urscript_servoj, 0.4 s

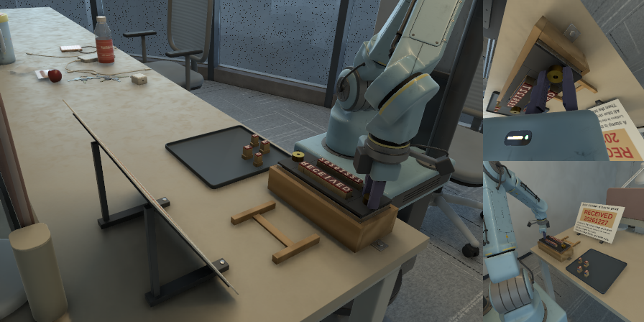R joints -68 30 -36 110 8 56 42, 406 307 834, -1 0 -100, 60 80 -1, 23. Torso joints 370. Camera 931 608 1211, -54 -69 -49, -80 59 5
servoj([-1.1929, 0.5177, -0.6273, 1.9226, 0.1431, 0.9755, 0.7385])
rq_move(175)
set_torso([0.370])

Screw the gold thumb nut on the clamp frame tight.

servoj([-1.3490, 0.6064, -0.8999, 1.9328, 0.3205, 1.0634, 1.4083])
rq_move(188)
